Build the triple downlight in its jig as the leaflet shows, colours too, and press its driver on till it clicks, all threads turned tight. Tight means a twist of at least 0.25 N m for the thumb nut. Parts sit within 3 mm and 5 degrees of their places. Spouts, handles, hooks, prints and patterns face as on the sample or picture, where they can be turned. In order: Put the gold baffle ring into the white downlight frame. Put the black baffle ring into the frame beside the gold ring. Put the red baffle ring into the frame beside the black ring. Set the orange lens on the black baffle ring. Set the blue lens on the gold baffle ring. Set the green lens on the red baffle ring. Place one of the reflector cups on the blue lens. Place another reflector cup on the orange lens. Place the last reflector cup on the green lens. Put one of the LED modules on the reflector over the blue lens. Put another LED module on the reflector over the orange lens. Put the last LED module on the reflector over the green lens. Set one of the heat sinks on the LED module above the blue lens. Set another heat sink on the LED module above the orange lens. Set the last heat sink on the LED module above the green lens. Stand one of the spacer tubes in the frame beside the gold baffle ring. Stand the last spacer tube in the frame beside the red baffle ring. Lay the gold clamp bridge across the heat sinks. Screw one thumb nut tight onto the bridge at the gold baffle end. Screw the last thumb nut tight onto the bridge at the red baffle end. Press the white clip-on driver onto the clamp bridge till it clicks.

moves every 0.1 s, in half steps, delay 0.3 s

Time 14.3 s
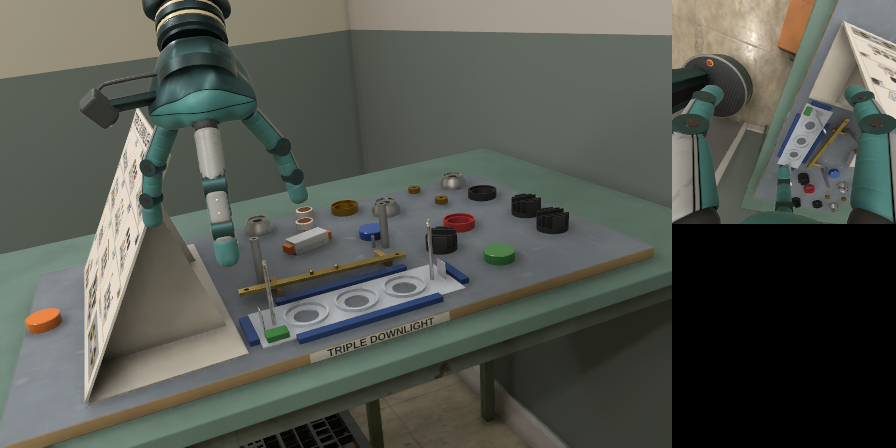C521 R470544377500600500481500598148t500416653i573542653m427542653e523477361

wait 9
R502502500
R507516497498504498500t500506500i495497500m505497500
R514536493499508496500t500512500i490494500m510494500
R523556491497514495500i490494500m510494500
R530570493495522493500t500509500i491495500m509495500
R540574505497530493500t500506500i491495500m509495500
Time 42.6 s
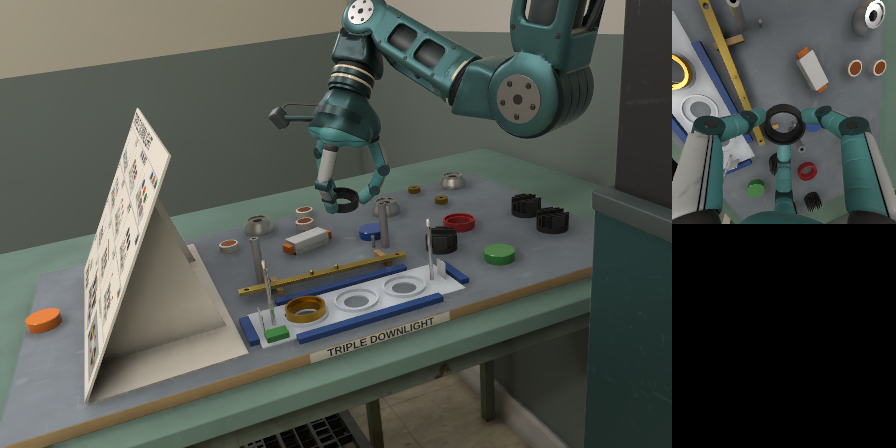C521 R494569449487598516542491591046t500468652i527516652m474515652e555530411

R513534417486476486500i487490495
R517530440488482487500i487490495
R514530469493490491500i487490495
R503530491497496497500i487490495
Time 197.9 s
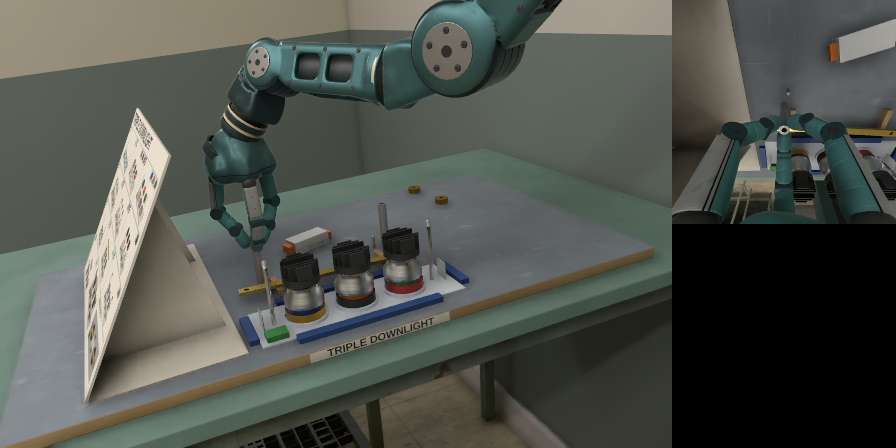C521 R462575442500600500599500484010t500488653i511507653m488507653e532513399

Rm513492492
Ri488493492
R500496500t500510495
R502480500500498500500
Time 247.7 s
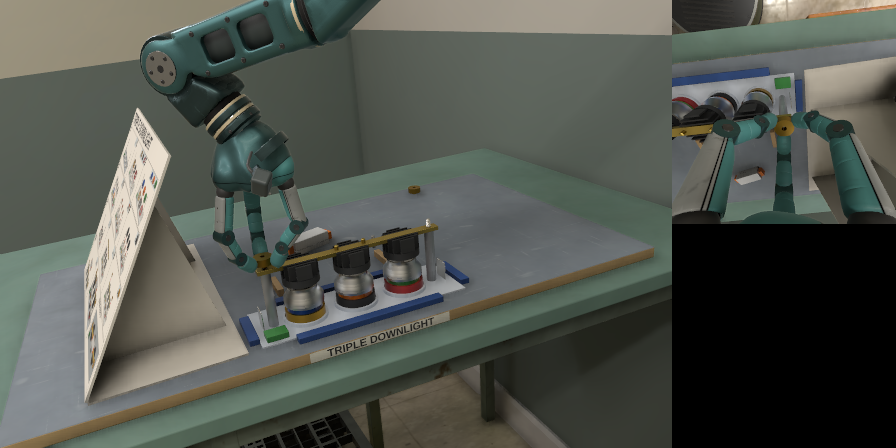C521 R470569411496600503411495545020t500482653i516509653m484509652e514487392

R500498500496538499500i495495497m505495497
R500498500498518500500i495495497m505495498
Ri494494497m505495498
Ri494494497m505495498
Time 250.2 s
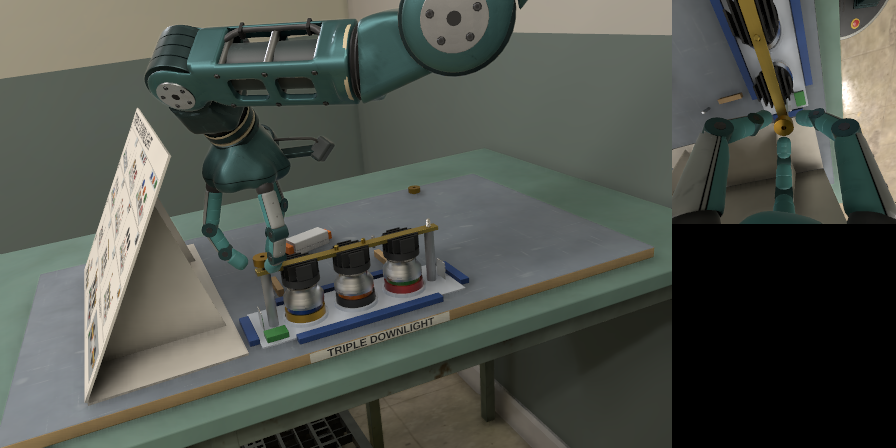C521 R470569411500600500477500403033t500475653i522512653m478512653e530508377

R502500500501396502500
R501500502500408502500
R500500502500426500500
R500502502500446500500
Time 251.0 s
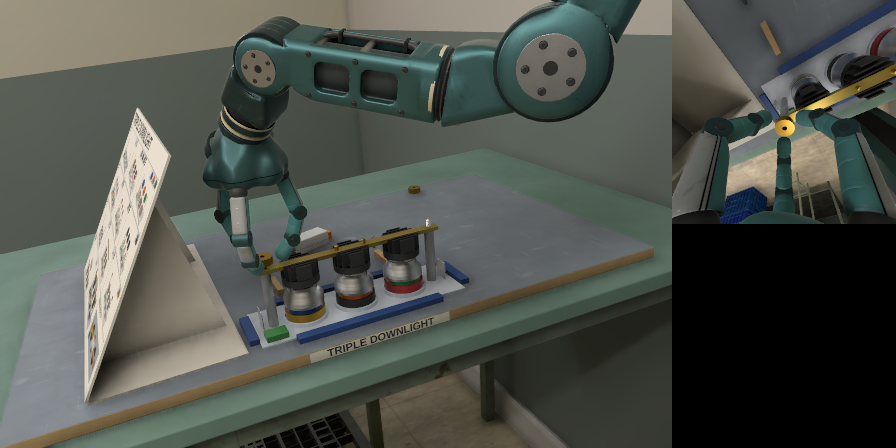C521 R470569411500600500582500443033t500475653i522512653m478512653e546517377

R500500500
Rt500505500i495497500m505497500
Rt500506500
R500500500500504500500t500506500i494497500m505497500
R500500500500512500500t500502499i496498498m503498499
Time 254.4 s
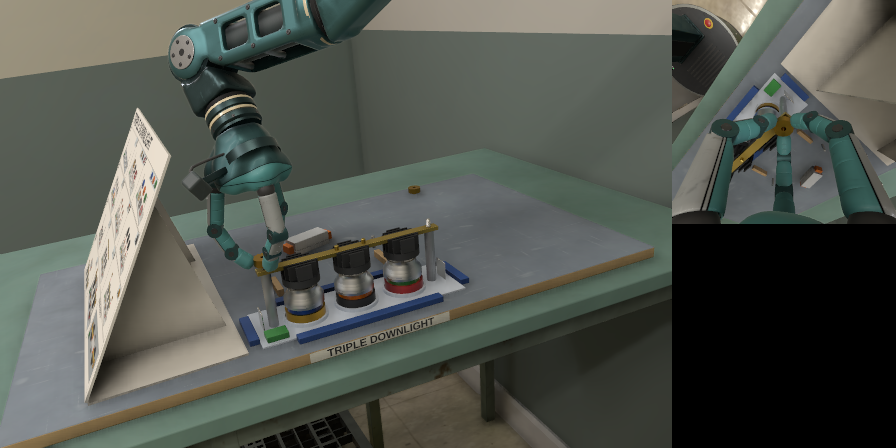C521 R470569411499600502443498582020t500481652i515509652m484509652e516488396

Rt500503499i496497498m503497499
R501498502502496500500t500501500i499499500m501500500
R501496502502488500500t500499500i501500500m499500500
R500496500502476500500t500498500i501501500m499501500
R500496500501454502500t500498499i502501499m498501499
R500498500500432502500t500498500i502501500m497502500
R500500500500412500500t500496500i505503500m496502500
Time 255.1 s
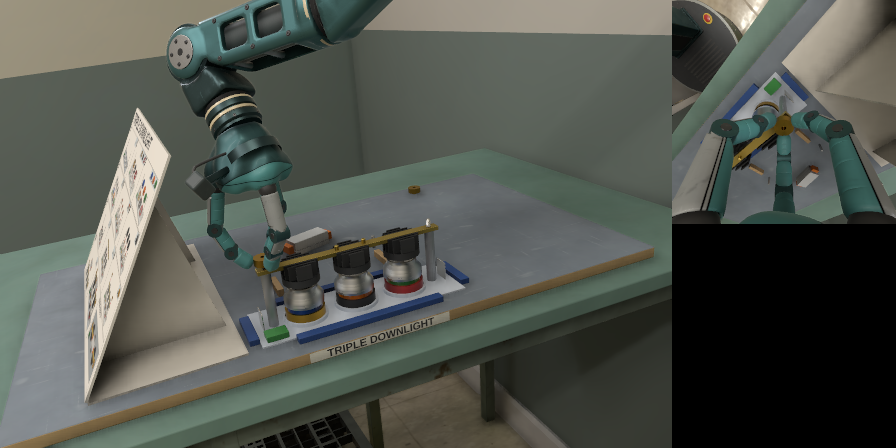C521 R470568411498600503436497577023t500480653i517510653m483510652e515488396

R500500500500400500500i504502500
R500500498500394498500
R500500498501392496500
R500500498501390494500m499501500
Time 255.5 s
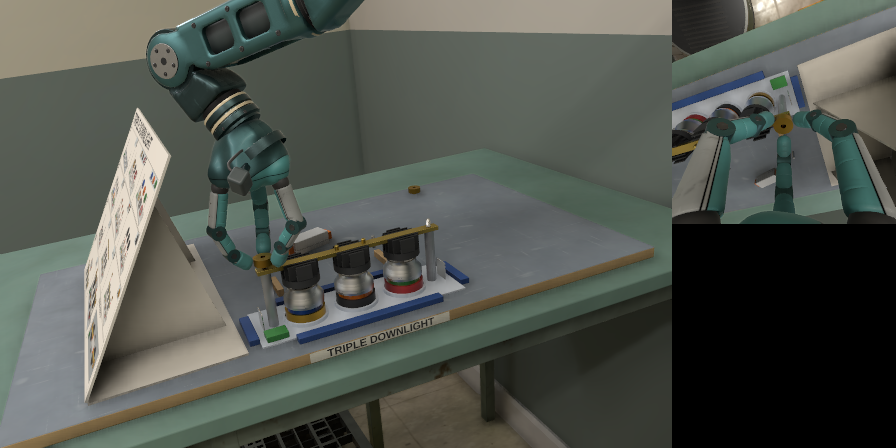C521 R470568412496600501404496528031t500476652i520512653m480512652e512485392

R500500498503392495500
R500500498503392497500
R502500499502392499500
R502500499502392499500
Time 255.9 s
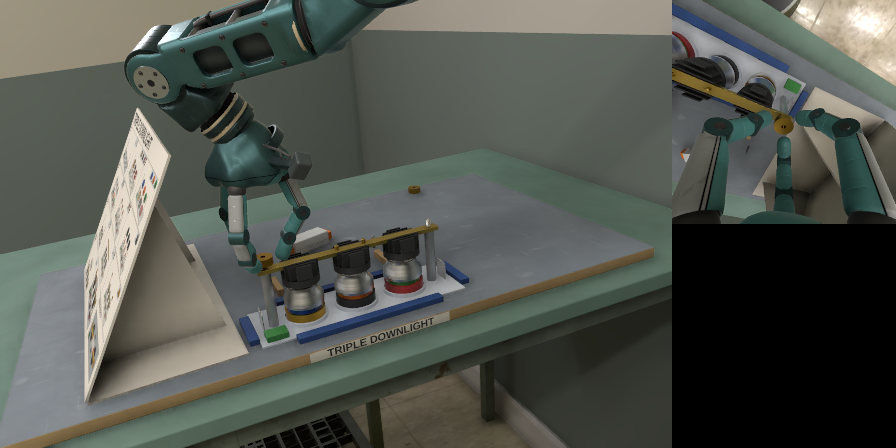C521 R470568411499600499412499452033t500475652i521512653m479512652e516494384

R502500499502390500500
R502500499500390500500
R502500500500392500500
R502500500500392500500
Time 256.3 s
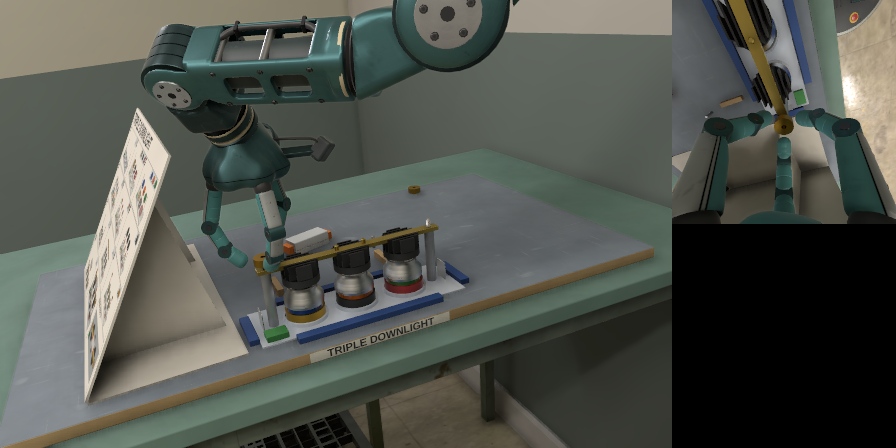C521 R470568411500600500472500404033t500475652i522512653m478513652e529507377

R502502500500394500500
R501502502502404500500
R501500502501420502500
R500500502500440502500
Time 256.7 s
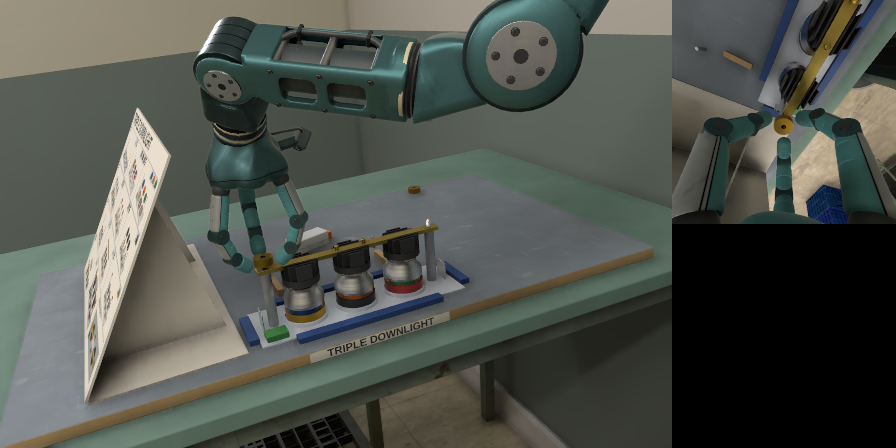C521 R470568411501600500547500412033t500475652i522512653m478513652e541515376

R500502502500458500500
R500502502500480500500
hold
hold
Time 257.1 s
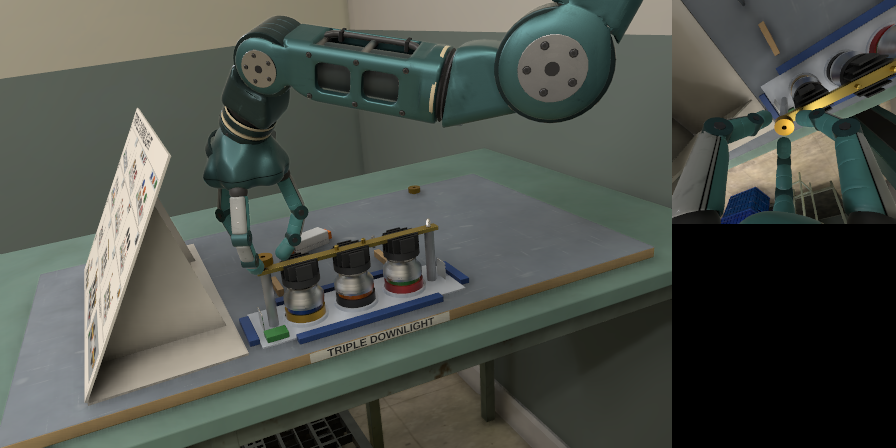C521 R470569411500600500582501442033t500475652i522512653m478513652e546517377

R502500499500500500500
hold
Rt500503500i497498500m502499500
Rt500505500i495497500m504498500
R500500500500504500500t500505500
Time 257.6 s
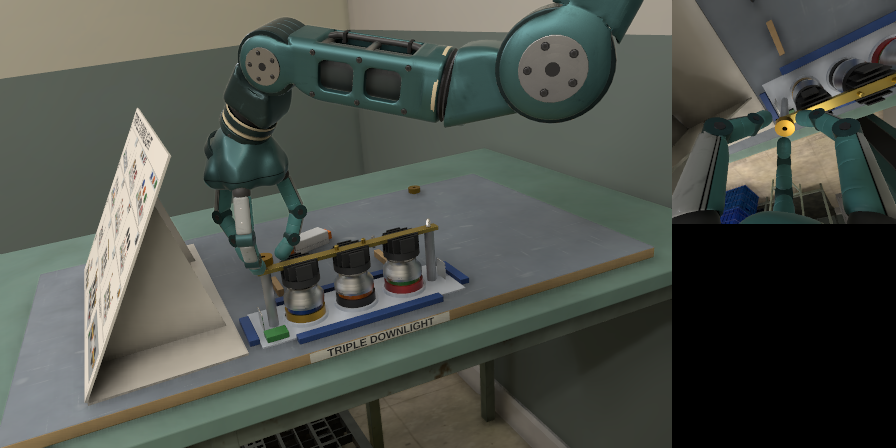C521 R470569411499600500583501444033t500475652i522512653m478513652e546517377

R500500500500510500500t500505500i495497500m504498500
R500500500500520500500t500502500i499500500m502499500
R500500500500542500500t500504499i495497498m505497498
R500502500500566500500i495497497
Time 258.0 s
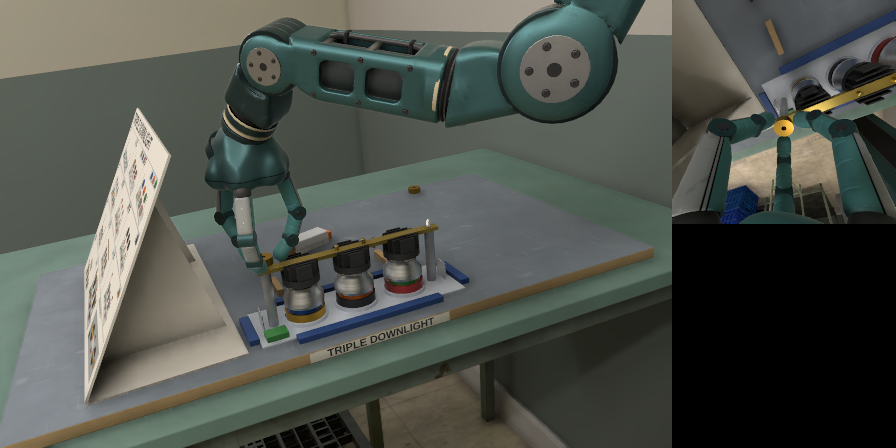C521 R470569411499600500582501443024t500480652i517510653m481511652e546517377

R500502498498588500500
R499500498500602500500t500504498
R498500500500608498500m504497498
R498500500500610498500t500505498i495497498m505497498
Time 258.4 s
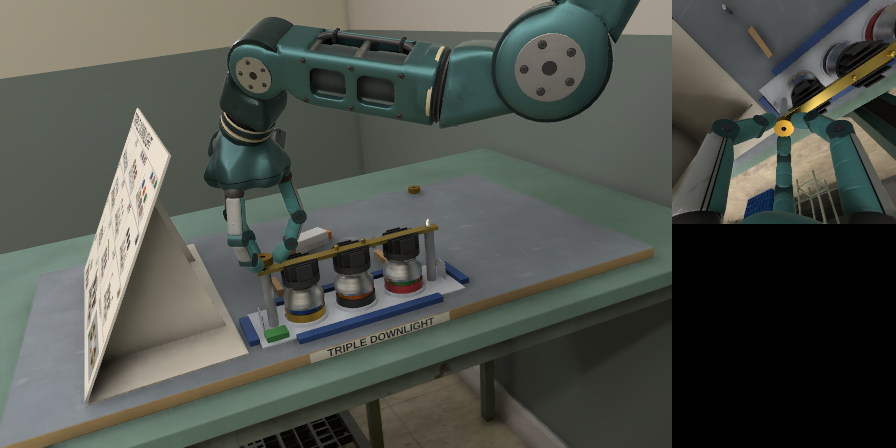C521 R470569411499600500557500418020t500481653i515509652m483510652e542515376

R498498500500610500500t500505498m506496498
R498498500500610500500i494496498
R498500501500610500500t500506498
R498500501500610500500
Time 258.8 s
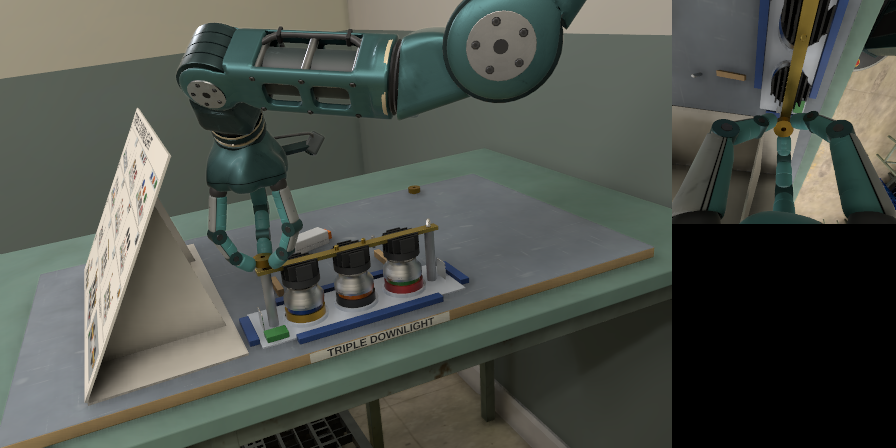C521 R470569411500600500483500401020t500482652i515509652m484509652e530508377

R500498502498610501500
R500498502497610505500
R500498502498610508500
R500498502499610506500
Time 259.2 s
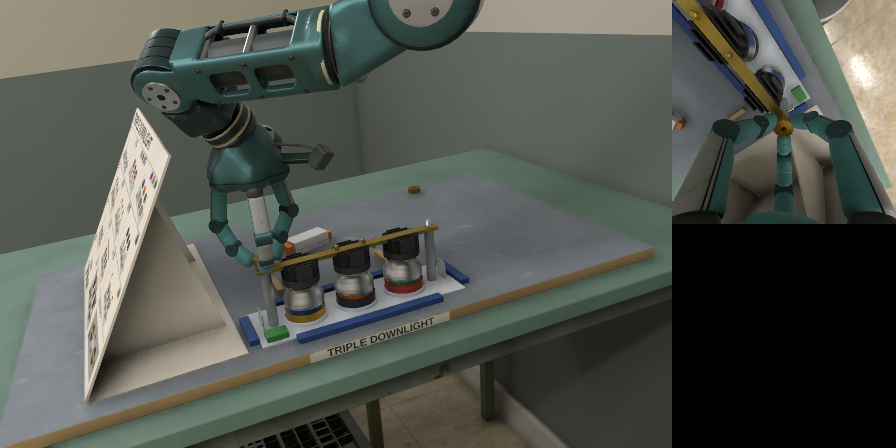C521 R470569411500600500418500443019t500482652i515509652m484509652e516494384

R500498502499610504500
R500498502499608504500
R500500502500598502500
R500500502498582501500
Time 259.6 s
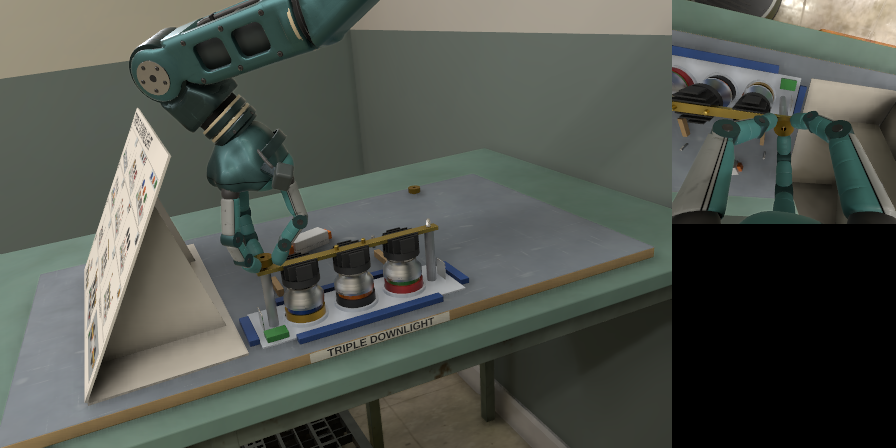C521 R470569411497600501402496517019t500482652i516509653m484509652e512485392

R500500502496562501500
R500500502498542501500i493495496
R498500500498522501500
hold
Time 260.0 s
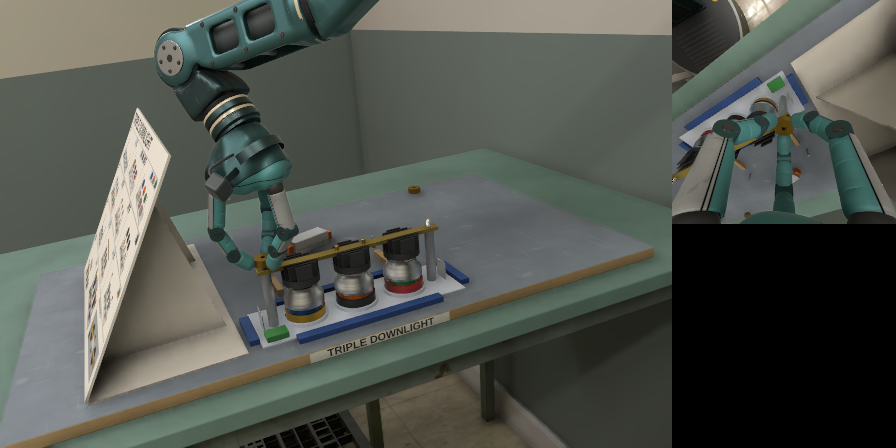C521 R470569411498600503432497573019t500482652i516509653m484509652e516488395

hold
hold
hold
hold
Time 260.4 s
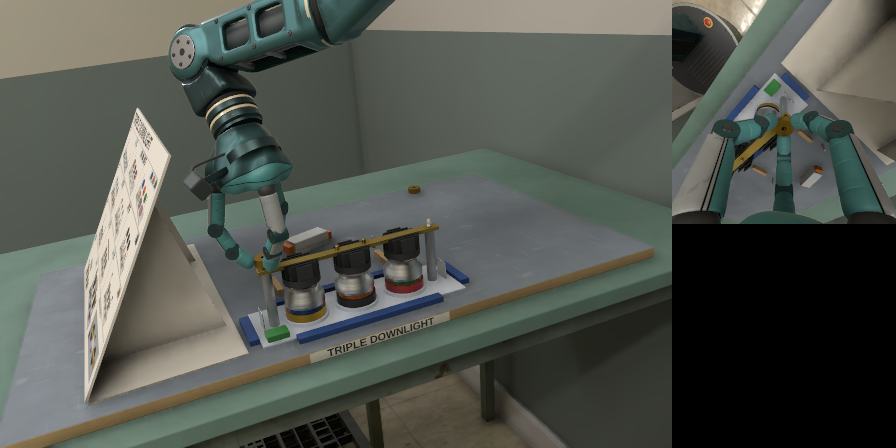C521 R470569411499600502443498582019t500482652i515509652m484509652e516489396

R498500501
hold
Ri494495497
hold
hold
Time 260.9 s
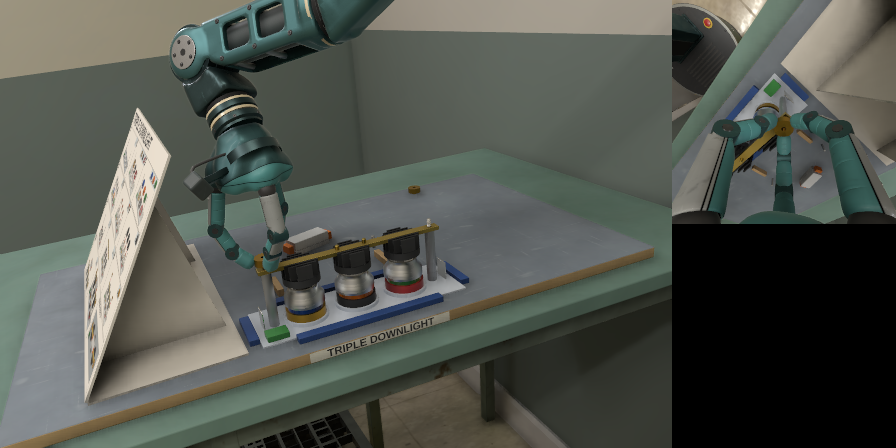C521 R470569411499600502443498582019t500482653i515509652m484509652e516488396

Rt500503499i497498499m503498499
R498500500502498500500t500501500i499500500m501500500
R498498500502488500500t500499500i501500500m499501500
R500498500502476500500t500498500i502501500m498501500
R500498500502454500500t500498499
R500500500502432500500t500498500i503502500m498501500
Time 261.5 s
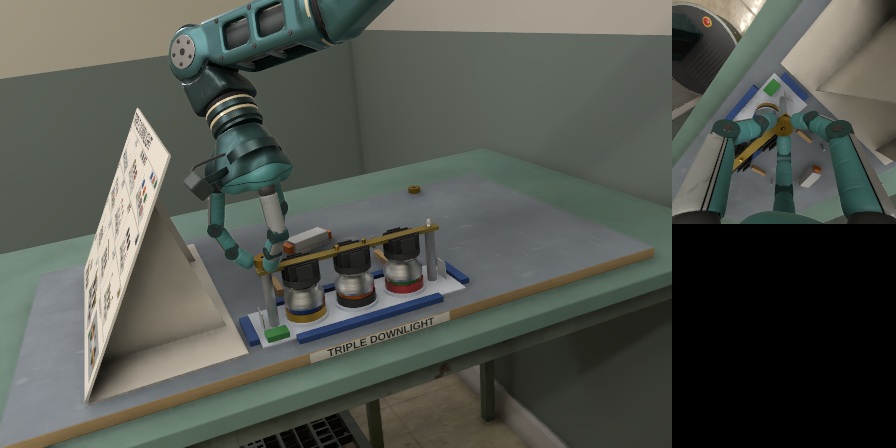C521 R470569411498600503440497580021t500481653i516509653m483510653e516488396

R500498500500412500500t500495500i505503500m496502500
R500498500500400500500t500495500
R500500500500394498500
R500502498501392496500t500499500
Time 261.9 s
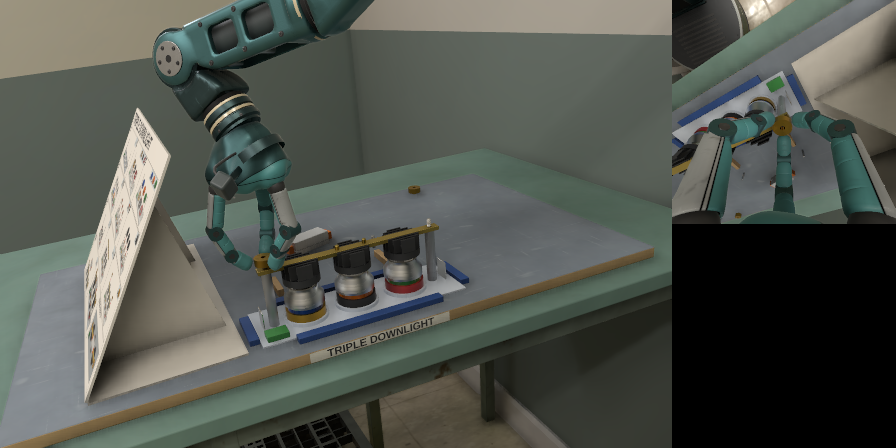C521 R470569411496600502411496546027t500477653i519511653m481511653e512485394

R500500498501392494500t500501500
R500500498502392492500
R500502498503392495500
R502502499502392499500
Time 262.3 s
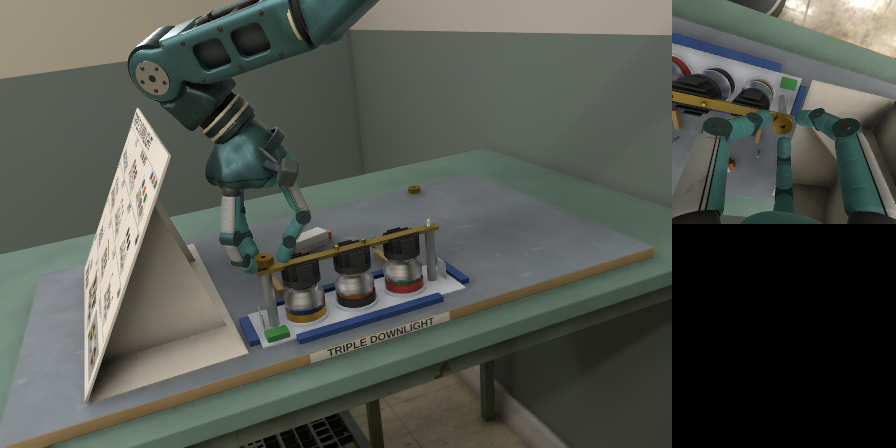C521 R470569411498600499404497471034t500474653i522513653m479512653e514491386

R504500499500392500500
R502500499500390500500
R502500500502390500500
R502500500502390500500
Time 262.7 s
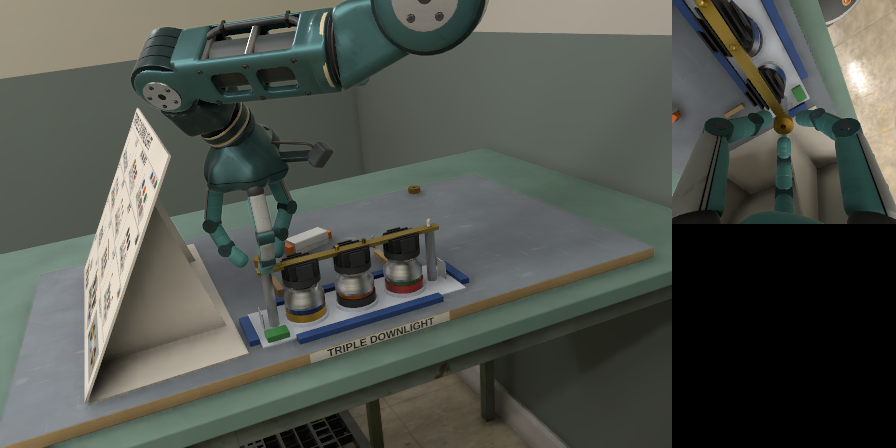C521 R470569411500600500453500412033t500475653i522513653m478512653e525504379

R502500500500392500500
R502500500500394500500
R502500500500406502500
R501500502500420502500
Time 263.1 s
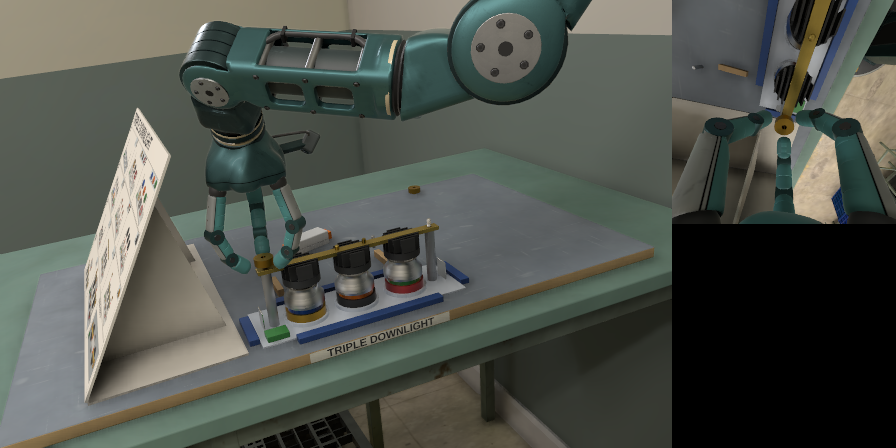C521 R470569411500600500530500405033t500475653i522513653m478512653e538513376

R500502502500440500500
R500502502502460500500
R500502500500478500500
hold
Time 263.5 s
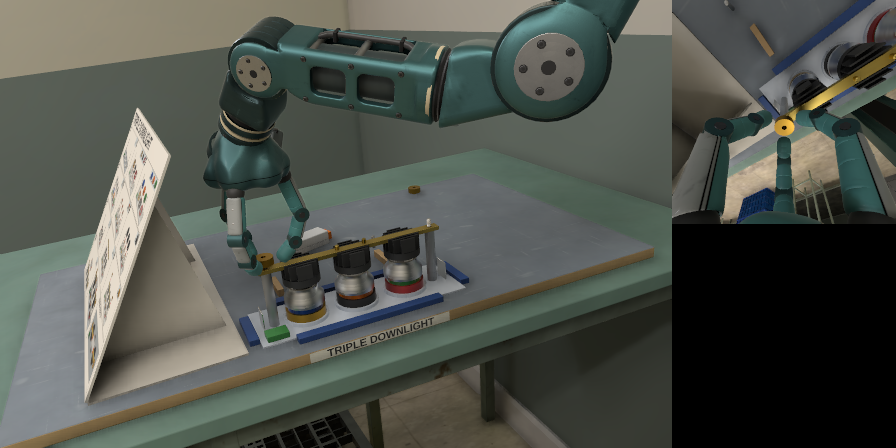C521 R470569411500600500578500437033t500475653i522513653m478512653e545516377

hold
hold
hold
hold
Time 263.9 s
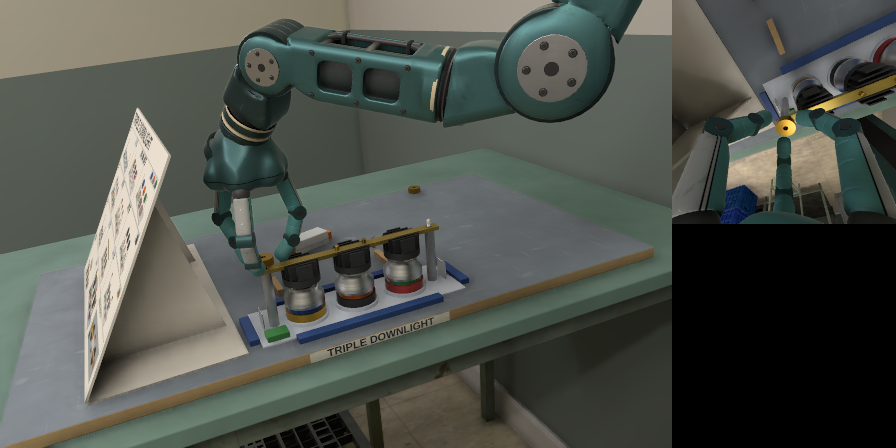C521 R470569411500600500583500445033t500475653i522513653m478512653e546517377

R502502500
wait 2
R502500500
hold
Rt500504500i497498500m503498500
R500498500500502500500t500506500i495497500m505497500
R500498500500504500500
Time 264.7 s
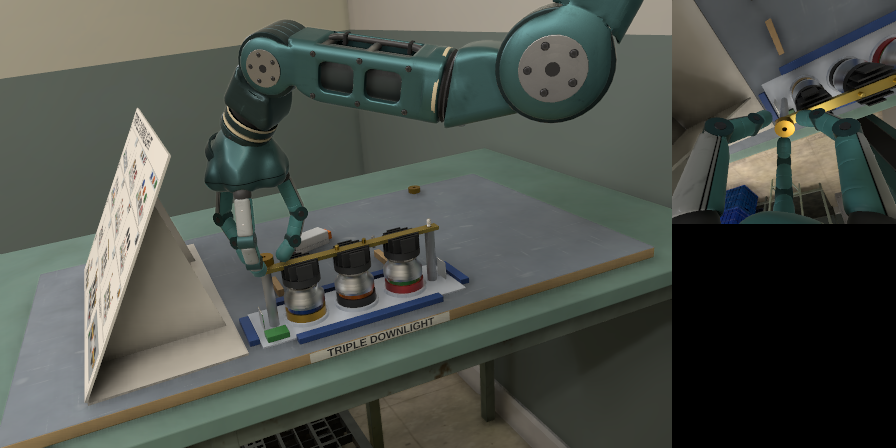C521 R470569411500600500583500445033t500475653i522513653m478512653e546517377

R500498500500510500500t500505500i495497500m505497500
R500500500500520500500t500504498i496497498m504497498
R500500500500542500500t500506498i494497497m506496497
R500500498500566500500t500504498i496498498m505497497
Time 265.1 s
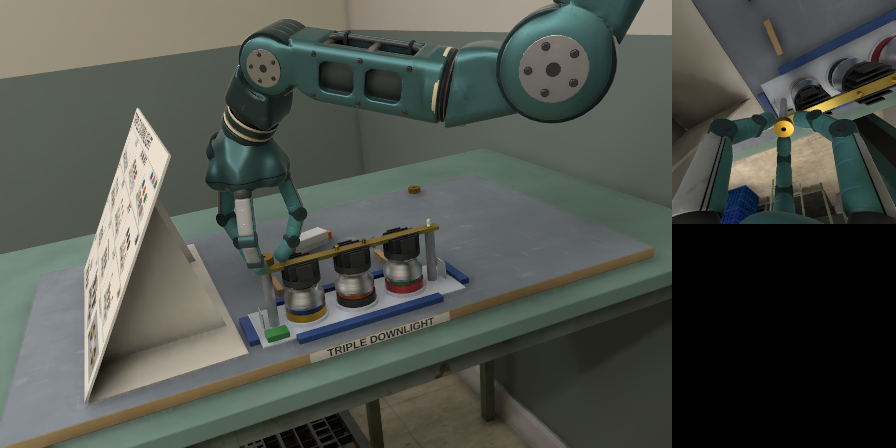C521 R470569411500600500582500443023t500480653i518510653m482510653e546517377

R500500498500588500500
R500498498500602500500
R500498500500608498500
R498500500500610498500t500505498i496498498m505497498
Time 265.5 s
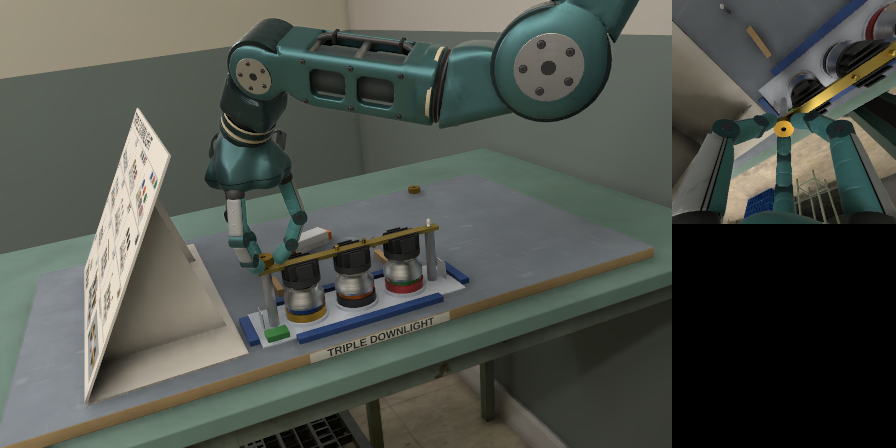C521 R471569411500600500557500418020t500481653i516509652m484509652e542515376

R498500500500610500500i495497498m506496497
R498498500500610500500t500506498
R498498501500608500500i495497497m506496497
R498498501500610500500
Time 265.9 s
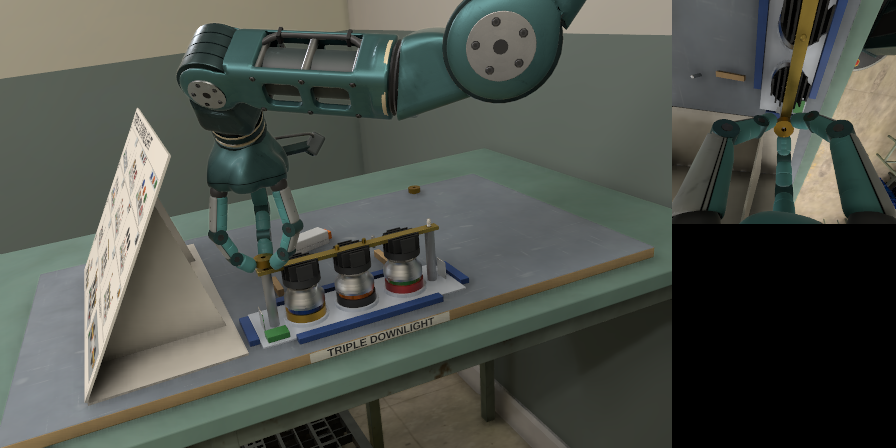C521 R471569411500600500482500402020t500481652i516509652m484509652e530508377

R498498501500610502500
R500498502497610505500
R500498502496610507500
R500498500498610508500
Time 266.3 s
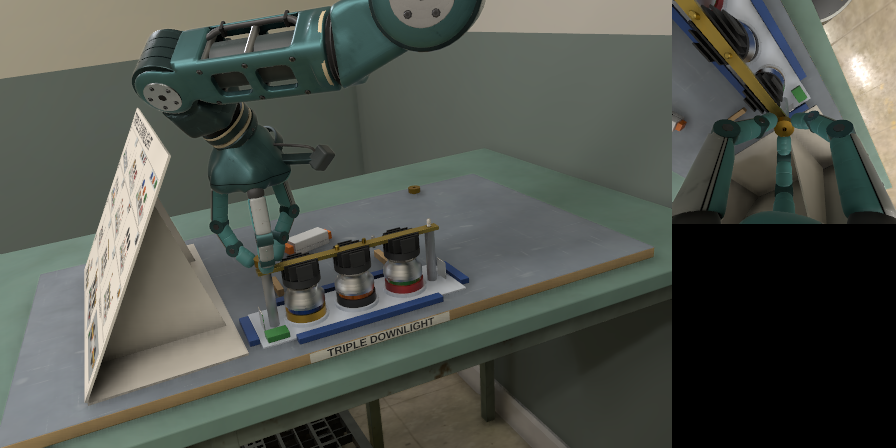C521 R470569411500600500418500443020t500482653i516509652m484509652e516494383

R500496500499610504500
R500498500500608502500
R500498502498596500500
R500498502498580500500
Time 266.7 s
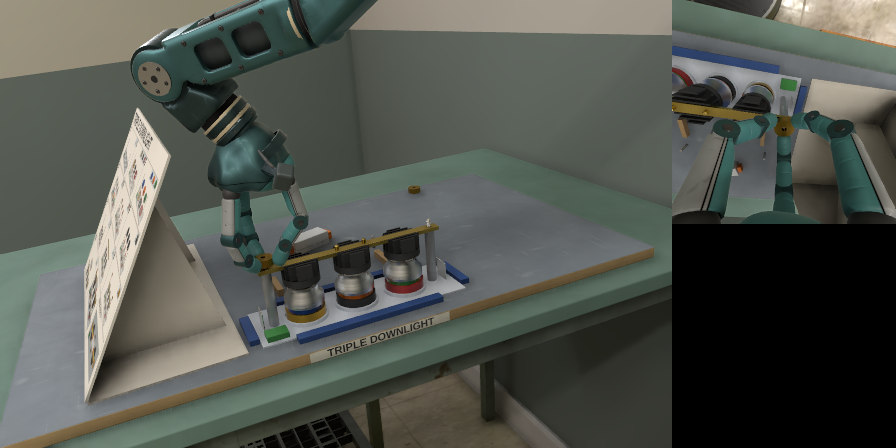C521 R471569411496600502402496518020t500482653i516509652m484509652e513486391

R500498502498560500500
R500498502498542501500
R500498500500522502500
Rt500504498i495497498m505497498
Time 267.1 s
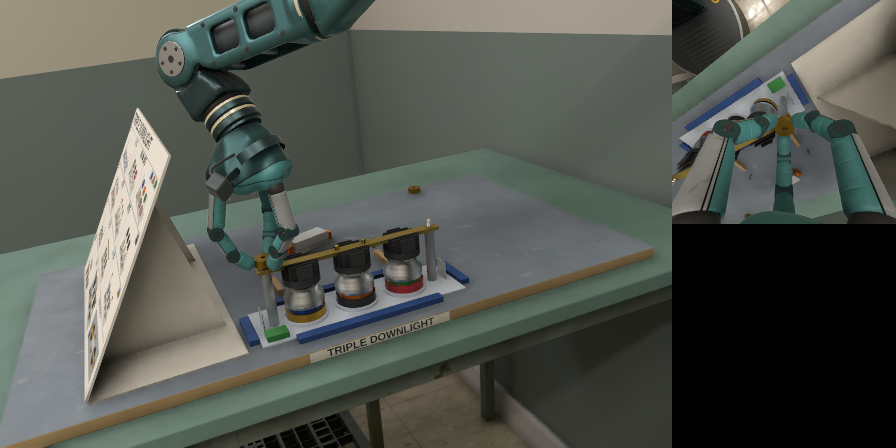C521 R471569411499600503432497574020t500482653i517510652m484509652e515488396

Rt500503498i496498498m504498498
R500498502500500500500
hold
hold
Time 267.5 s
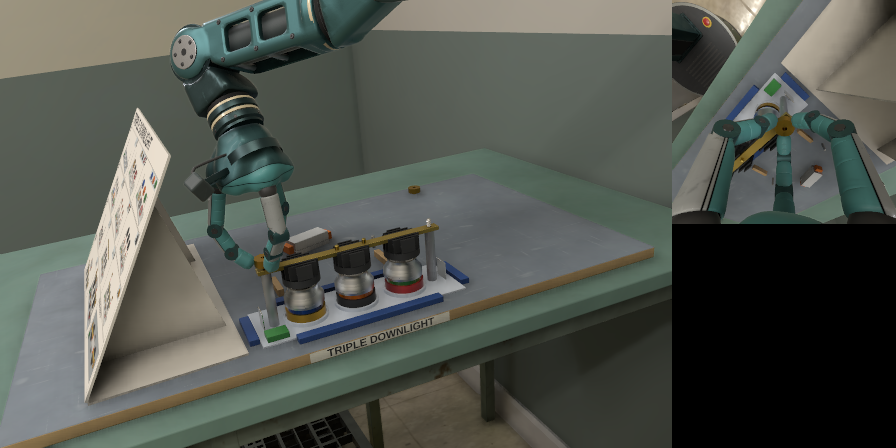C521 R471569411498600503443497582021t500482653i517510652m484509652e517490396

hold
R500498500
hold
R498496500
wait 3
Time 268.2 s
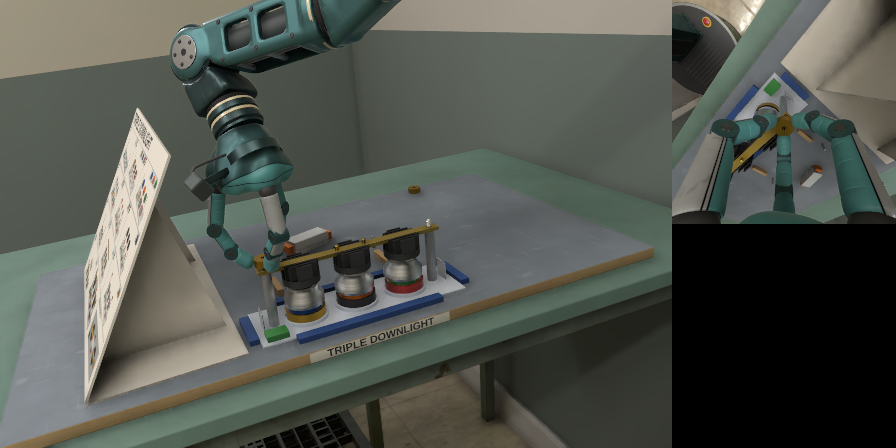C521 R470569411499600503443497582021t500481652i517510652m484509652e517489396

Rt500502499i498499499m502499499
R500498500500496500500t500499500i500500501m501500500
R500498500500488500500i501501500m499500500
R500498500500476500500t500499500i502501500m498501500
R500498500502454500500t500498500i502501500m498501500
R500498500501432502500t500497500i503502500m497502500
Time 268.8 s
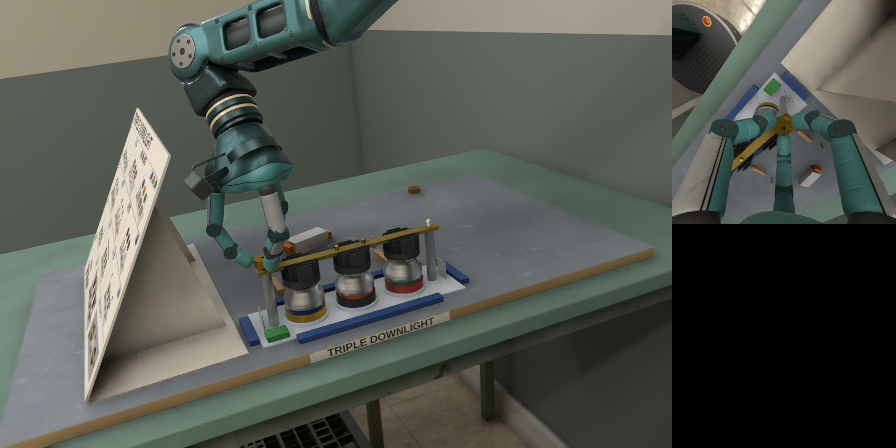C521 R470569411498600502440497580023t500480653i517510652m483510652e516489396

R500500500500412500500t500496500m497502500
R500500500500400498500i502501500
R500498498500392498500i502501500m498501500
R502502499501392496500
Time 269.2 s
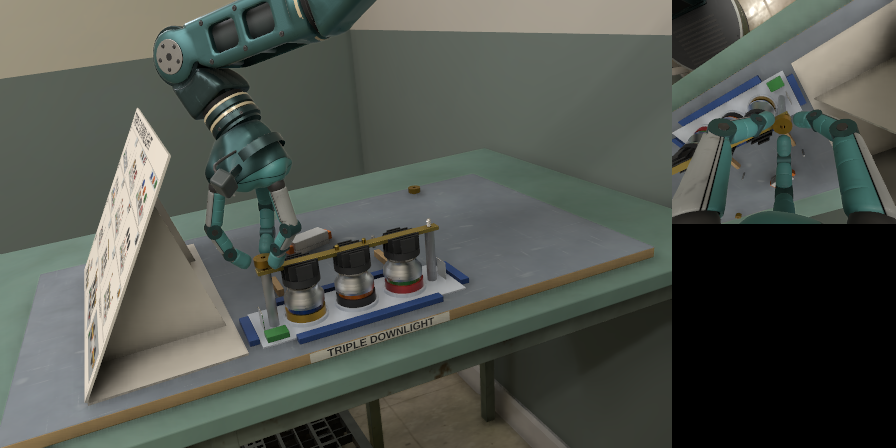C521 R470569412496600502411496546029t500477653i520511652m481511652e512484394

R502500499501392494500
R500500498501390494500
R500502498503392497500
R500502498502392499500
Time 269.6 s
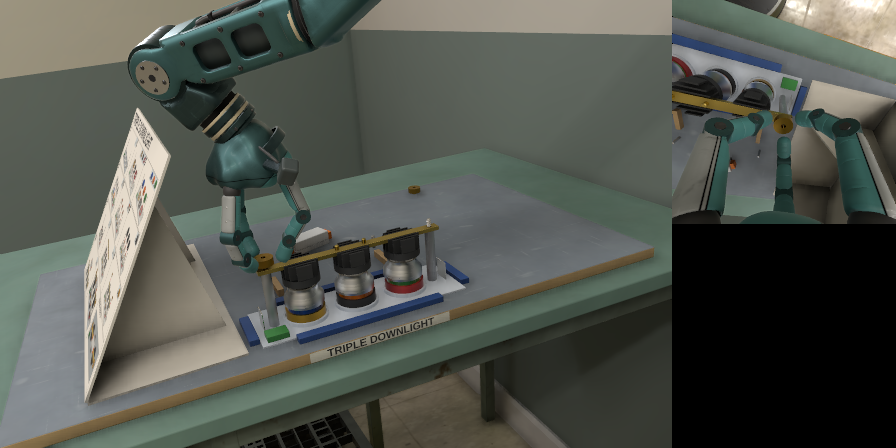C521 R470568411498600499404498471033t500475653i521512652m479512652e514491386

R502500499502392499500
R502500499500390500500
R504500501500390500500
R504500501500392500500
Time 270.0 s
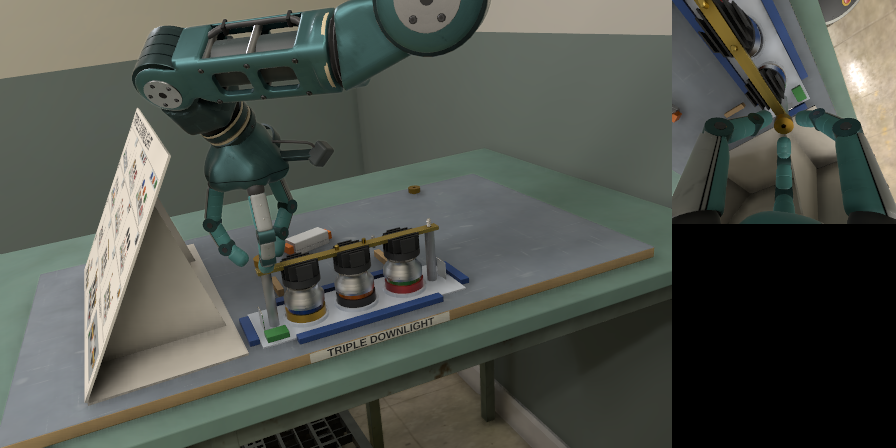C521 R470569411500600500453500412033t500475653i521512652m479512652e525504379

R502500500500392500500
R500500500500394502500
R500500502501404502500
R501500502501420502500
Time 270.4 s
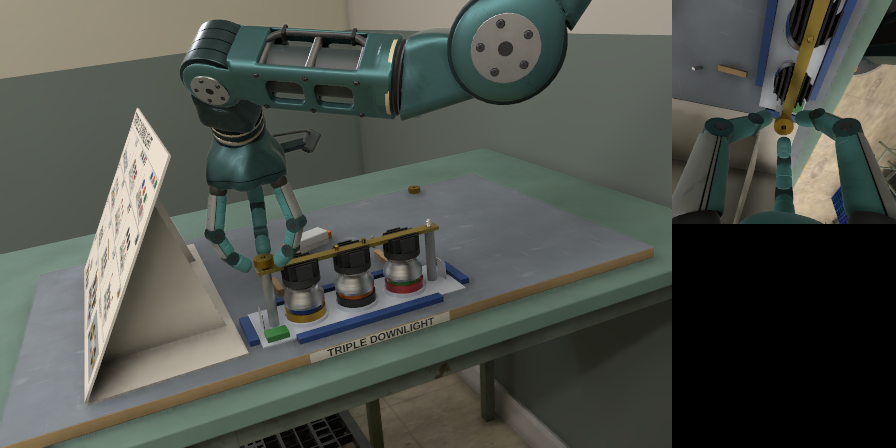C521 R470569411501600500529499404033t500475653i521512652m479512652e538513376

R501502502500440500500
R500502502500460500500
R500502500500480500500
hold
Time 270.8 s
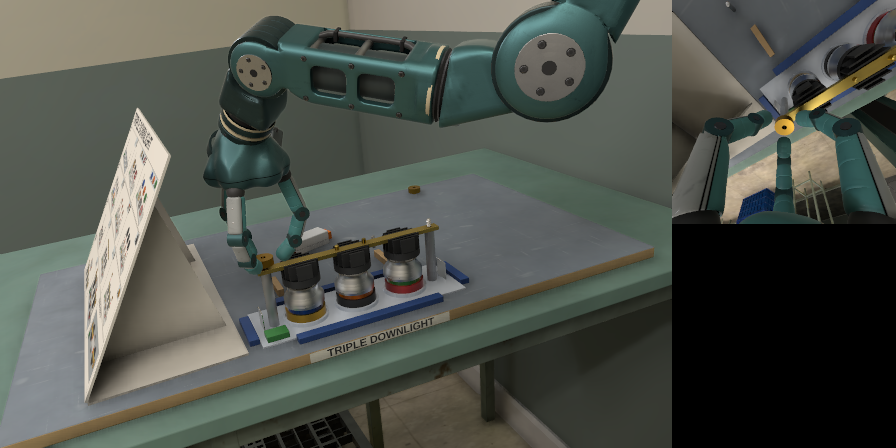C521 R470569411500600500578500437033t500475653i521512652m479512652e546517377

hold
R502500500500500500500
hold
hold
hold
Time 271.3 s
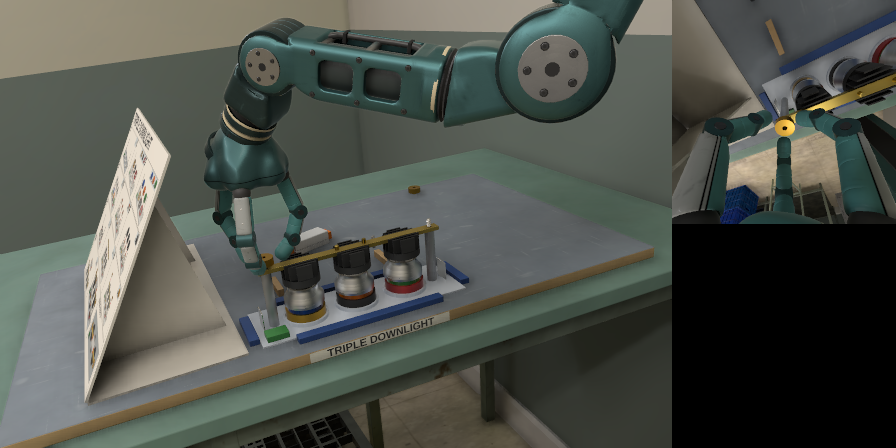C521 R470569411500600500583500444033t500475653i521512652m479512652e546517377

hold
hold
R500502500
hold
R500500500
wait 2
